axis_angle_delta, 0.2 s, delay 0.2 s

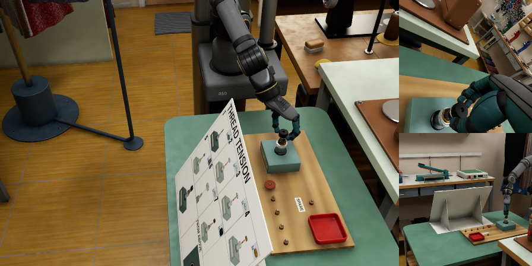R 511 69 120, 0 0 -100, 71 70 0, 24, tips 13 21 104, 20 57 106, 5 58 105. Base. Camera 1277 -230 840, -74 7 -67, 11 99 -2

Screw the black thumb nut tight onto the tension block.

position: 0.0 0.0 -0.1; rotation: -0.02 0.03 -1.00 12.8; gripper: 1.7; thumb: 0.0 0.2 0.0; index: 0.0 -0.6 0.0; middle: 0.0 -0.5 0.0
base: 0.0 0.0 0.0
